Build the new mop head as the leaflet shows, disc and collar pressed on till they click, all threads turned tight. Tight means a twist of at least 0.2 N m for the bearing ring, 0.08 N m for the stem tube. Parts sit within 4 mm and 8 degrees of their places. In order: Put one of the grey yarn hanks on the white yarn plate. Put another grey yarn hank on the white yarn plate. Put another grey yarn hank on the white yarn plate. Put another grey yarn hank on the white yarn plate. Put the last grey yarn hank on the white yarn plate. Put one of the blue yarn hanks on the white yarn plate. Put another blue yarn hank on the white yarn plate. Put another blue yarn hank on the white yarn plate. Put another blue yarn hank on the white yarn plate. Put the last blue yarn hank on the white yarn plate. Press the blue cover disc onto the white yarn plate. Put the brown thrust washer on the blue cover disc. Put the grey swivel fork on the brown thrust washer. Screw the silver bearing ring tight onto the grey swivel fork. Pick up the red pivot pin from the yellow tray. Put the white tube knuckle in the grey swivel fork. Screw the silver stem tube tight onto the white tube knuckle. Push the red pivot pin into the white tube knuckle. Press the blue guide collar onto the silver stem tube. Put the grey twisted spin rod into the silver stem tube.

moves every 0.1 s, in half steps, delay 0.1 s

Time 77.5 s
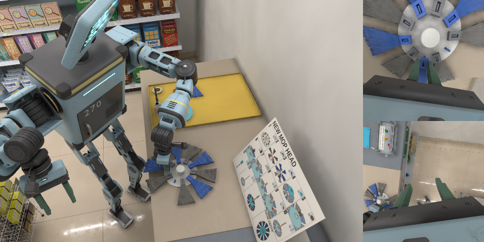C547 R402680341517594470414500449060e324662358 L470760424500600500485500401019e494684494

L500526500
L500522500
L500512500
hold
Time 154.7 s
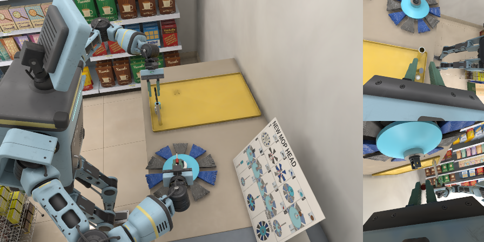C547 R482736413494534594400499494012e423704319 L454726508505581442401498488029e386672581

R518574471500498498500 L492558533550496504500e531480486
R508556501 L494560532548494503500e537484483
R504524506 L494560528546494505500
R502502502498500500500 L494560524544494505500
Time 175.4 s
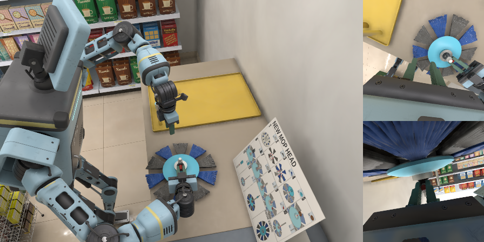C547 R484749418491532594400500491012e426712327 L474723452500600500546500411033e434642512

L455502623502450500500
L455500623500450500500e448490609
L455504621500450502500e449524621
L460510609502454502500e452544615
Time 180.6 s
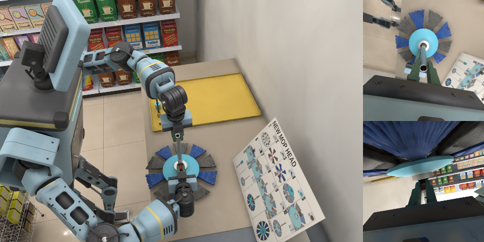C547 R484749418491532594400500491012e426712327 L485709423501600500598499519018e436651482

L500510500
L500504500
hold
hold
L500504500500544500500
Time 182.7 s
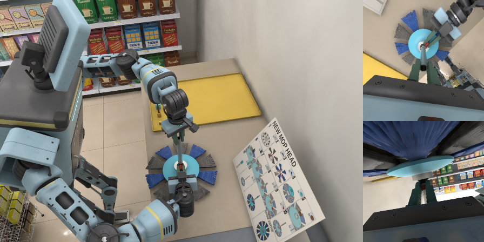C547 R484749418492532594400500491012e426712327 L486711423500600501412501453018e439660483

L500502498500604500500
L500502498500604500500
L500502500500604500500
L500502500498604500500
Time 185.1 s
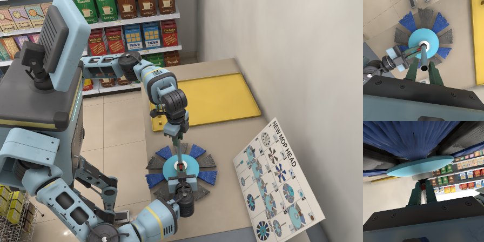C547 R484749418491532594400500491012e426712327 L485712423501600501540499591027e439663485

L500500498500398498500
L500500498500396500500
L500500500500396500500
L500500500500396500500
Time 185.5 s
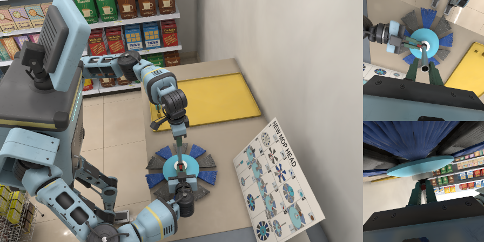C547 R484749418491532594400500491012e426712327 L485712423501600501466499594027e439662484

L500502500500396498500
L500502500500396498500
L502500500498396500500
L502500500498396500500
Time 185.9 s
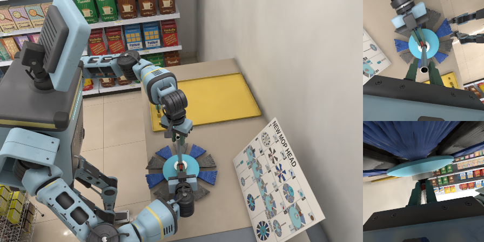C547 R484749418491532594400500491012e426712327 L485712423501600501409500542027e439662484

L502500500500396498500
L500500500500396498500e498486496
L500500500500398500500
L500500500500398500500
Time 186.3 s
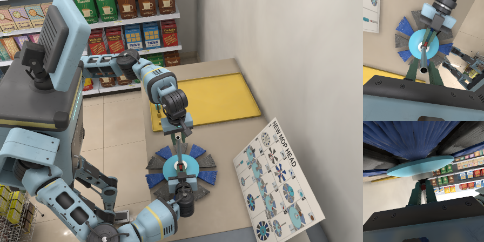C547 R484749418491532594400500491012e426712327 L486712423501600501406501466027e439660484

L500502500500396500500
L500500500500396498500
L500500502500396498500
L500500502500396500500
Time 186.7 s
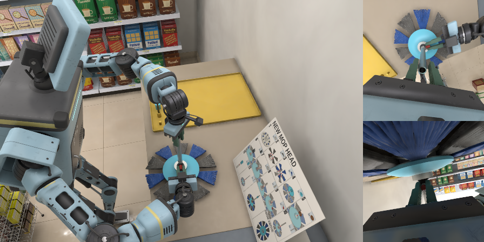C547 R484749418491532594400500491012e426712327 L486712423501600501457501410027e438658483

L500500502500396500500
L500500500500396500500
L500500500500396498500
L500500500500396498500
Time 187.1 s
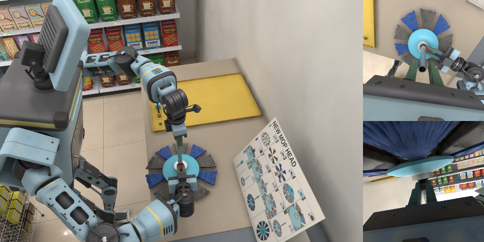C547 R484749418491532594400500491012e426712327 L486712423501600501533500406027e438657483

L498500502500404500500
L498500502500440500500
L500500500
hold
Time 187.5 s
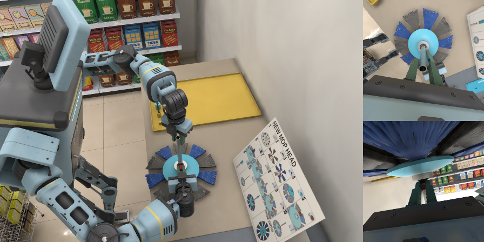C547 R484749418491532594400500491012e426712327 L486712423501600501583500445027e438655484

L500500500500500500500
L500500500
L500500500500500500484
hold
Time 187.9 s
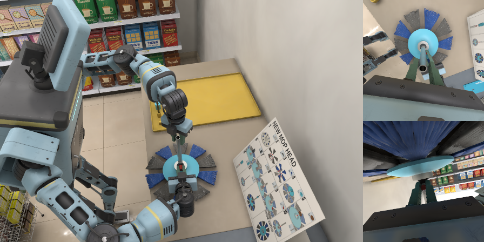C547 R484749418491532594400500491012e426712327 L486712423501600501584499446025e437655483

hold
hold
L502500500500524500492
L502500500500566502500
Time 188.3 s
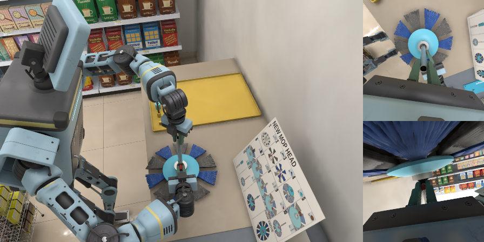C547 R484749418491532594400500491012e426712327 L486712423501600501583500444018e437655483

L502500498500594500500
L500500498500602500500
L502500500500602500500
L502500500500604500500
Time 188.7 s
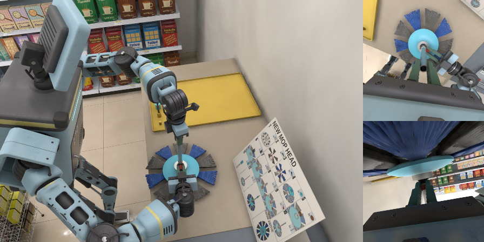C547 R484749418491532594400500491012e426712327 L486712423501600501529501404018e438657483

L502500500500604500500
L502500498500604500500
L502500498500604500500
L500500498500604500500
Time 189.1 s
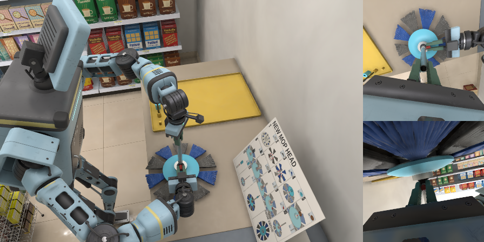C547 R484749418492532594400500491012e426712327 L486712423500600501453501412018e438659483

L500500498498604500500
L500500500498604500500
L500500500500604500500e500498502
L500500498500604500500
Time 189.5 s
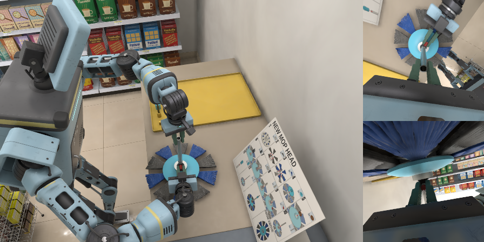C547 R484749418492532594400500491012e426712327 L486712423500600501404500471018e439661483

L500500498500604500500
L500500500500604498500
L500500500498604500500
L502500500498602500500
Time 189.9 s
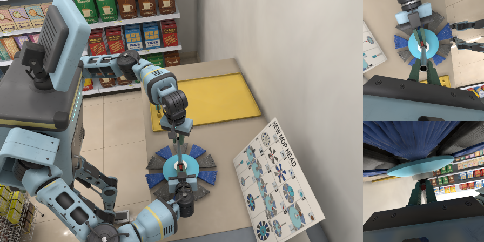C547 R484749418492532594400500491012e426712327 L485712423500600501412500547018e439661483

L500500500500604498500
L500500500500604498500
L502500500498604500500
L502500500498604500500
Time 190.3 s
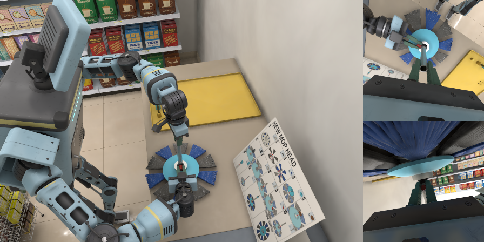C547 R484749418492532594400500491012e426712327 L485712423500600501470499595018e439663484

L502498500500604498500
L500498500500604498500
L500500500498580500500
L500500500498538500500
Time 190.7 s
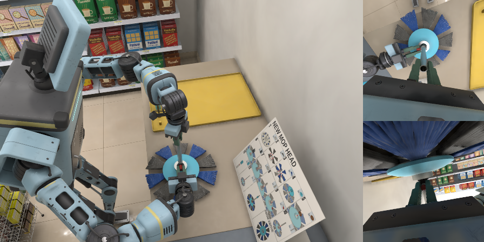C547 R484749418491532594400500491012e426712327 L485712423501600501544499590018e439664484

hold
hold
L502498500500500500500
hold
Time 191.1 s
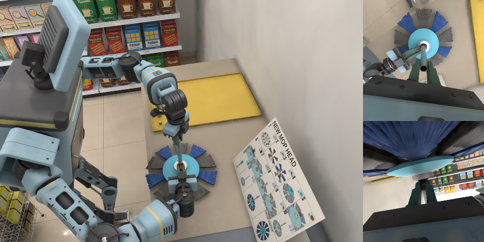C547 R484749418491532594400500491012e426712327 L485712423501600501552499585018e440664485

hold
hold
L500500500500500498510
hold
hold
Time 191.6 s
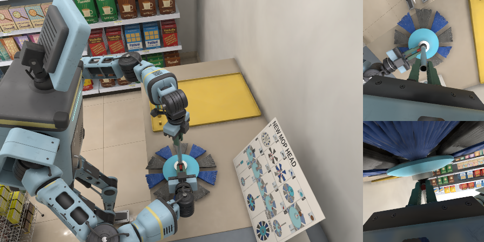C547 R484749418491532594400500491012e426712327 L485712423501600501553499585024e440664484

L500500500
L500500500498476500500
L500500498498436500500
L500500498500408500500
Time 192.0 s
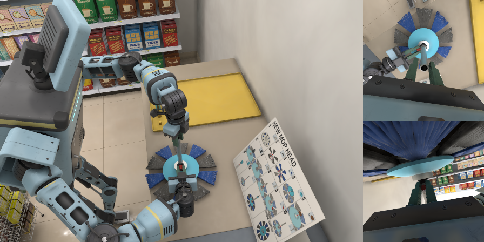C547 R484749418491532594400500491012e426712327 L485712423501600501546499589028e440664485

L500500498500398500500
L500500500500396500500
L500500500500396500500
L500500498500396500500e496488498
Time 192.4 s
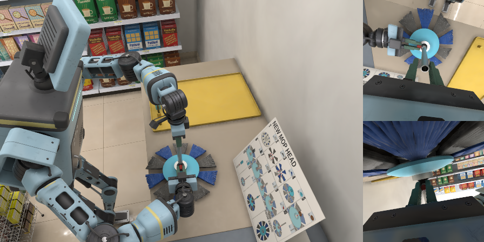C547 R484749418491532594400500491012e426712327 L485712423501600501475500597028e439663484

L500500498500396498500
L500500500500396498500
L500500500500396500500
L502500500500396500500
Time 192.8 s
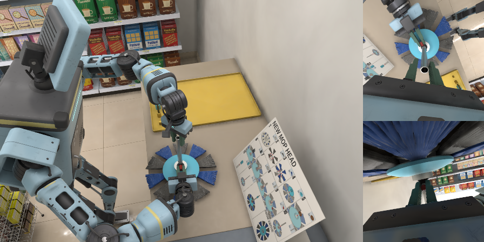C547 R484749418491532594400500491012e426712327 L485712423501600501414500551028e439661484

L502500500500396498500
L502500500500396498500
L500500500500396500500
L500500500500396500500
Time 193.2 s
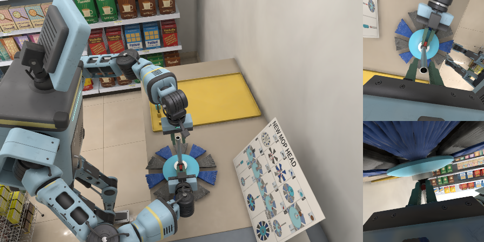C547 R484749418491532594400500491012e426712327 L486712423501600501403501475028e439660483

L500500502500398498500
L500500502500398498500
L500500500500396498500
L500500500500396500500
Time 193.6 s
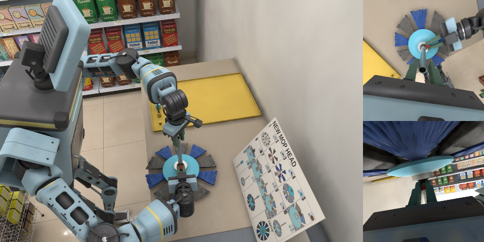C547 R484749418491532594400500491012e426712327 L486712423501600501448501415028e438659483

L500500502500396500500
L500500502500396498500
L500500500500396498500
L500500500500396500500
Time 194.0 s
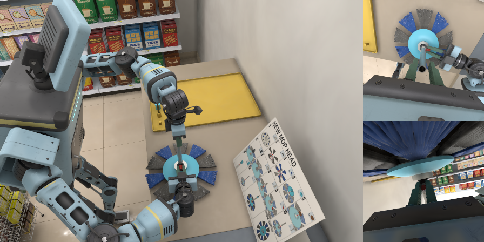C547 R484749418491532594400500491012e426712327 L486712423501600501524501403028e438658483

L500500500500396500500
L500500500500420498500
L498500500500462500500
L500500502500490500500
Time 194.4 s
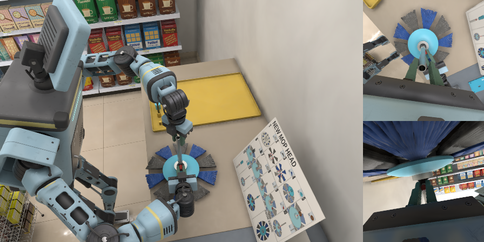C547 R484749418491532594400500491012e426712327 L486712423501600501582500442028e438656483

hold
hold
L500500500500500500483
hold
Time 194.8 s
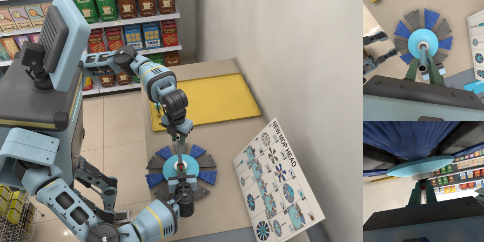C547 R484749418491532594400500491012e426712327 L486712423501600501584500446028e438656483

hold
hold
L500500498500508500500
L500500498500544500493
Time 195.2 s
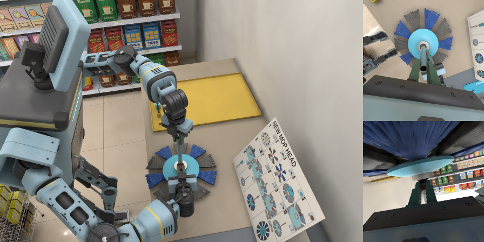C547 R484749418491532594400500491012e426712327 L486712423501600501584500446018e438656483

L500500500500582500500
L502500500498600502500
L502500500500604502500e500504500
L500500498500604500500
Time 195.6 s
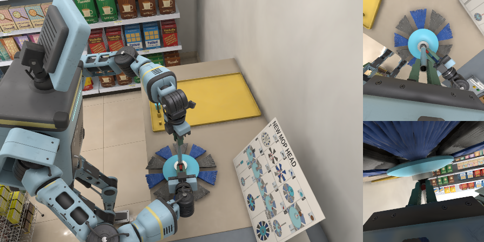C547 R484749418491532594400500491012e426712327 L486712423501600501547500412018e438657483

L500500498500604500500
L502500498500604500500
L502500500500604500500
L500500500500604500500
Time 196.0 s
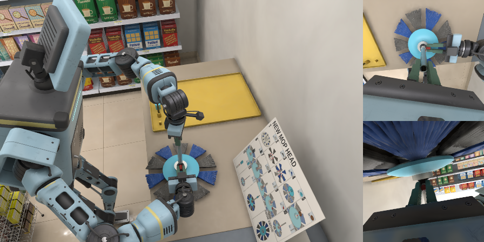C547 R484749418492532594400500491012e426712327 L486712423500600501471501404018e438659483

L500500500498604500500
L502500498500604500500
L502500498500604500500
L500500498500604500500
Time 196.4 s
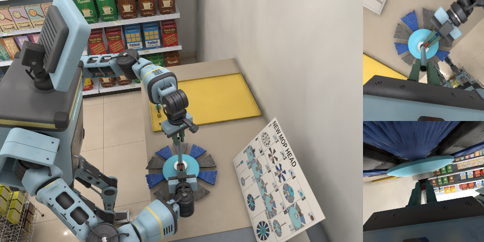C547 R484749418492532594400500491012e426712327 L486712423500600501412500453018e439660483

L500500500498604500500
L500500500498604500500
L500500500498604498500
L500500498500604498500
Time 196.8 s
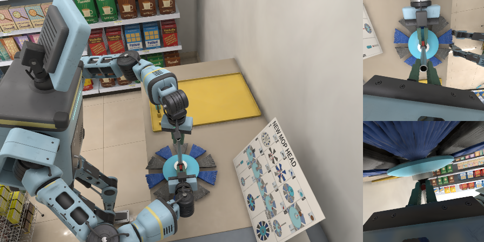C547 R484749418492532594400500491012e426712327 L485712423500600501404500529018e439662483

L500500498500604500500
L500500500498602500500
L500500500498604500500
L502500500498604500500
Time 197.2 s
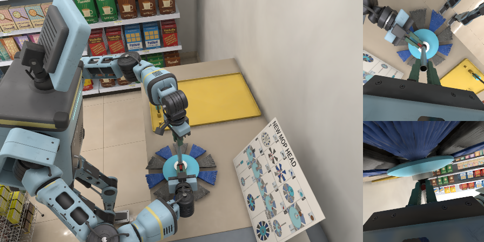C547 R484749418492532594400500491012e426712327 L485712423500600501452499588018e439663484

L502500500498604498500
L500500500498604498500
L502500500498596498500
L502500500500560500500
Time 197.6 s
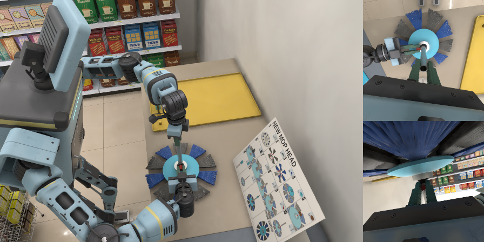C547 R484749418492532594400500491012e426712327 L485712423500600501528499596018e440664484

L502498498500522500500
hold
L500500500498500498500
L500500500
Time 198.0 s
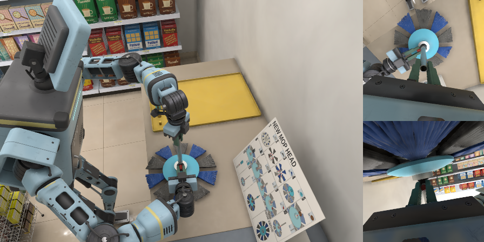C547 R484749418492532594400500491012e426712327 L485712423500600502553499585018e440664484

hold
hold
L500498498498500498510
hold
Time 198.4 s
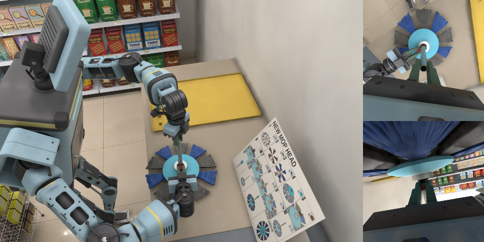C547 R484749418492532594400500491012e426712327 L485712423500600501553499585018e440664484

L502500500
L502502500500500500500
L500500500500492500500
L500500500500456500500
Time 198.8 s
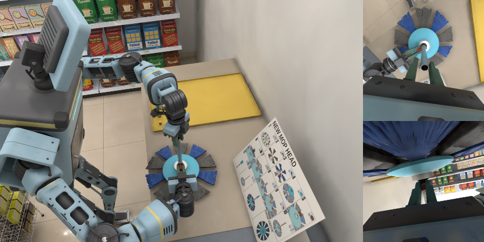C547 R484749418491532594400500491012e426712327 L485712423501600501552499585028e440664485

L500500500500416500500e498490498
L500500498500398500500
L500500498500394498500
L500500500500394498500
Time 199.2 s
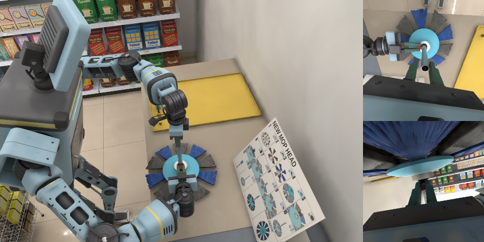C547 R484749418491532594400500491012e426712327 L485712423501600501493499600028e439663484

L500500500500394500500
L502500500500394500500
L500500498500394500500
L500500498500394498500
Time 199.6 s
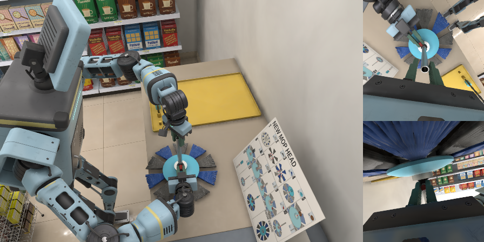C547 R484749418491532594400500491012e426712327 L485712423500600501424500565028e439662484

L502500500500394498500
L502500500500394498500
L502500500498394498500
L500500500498394500500
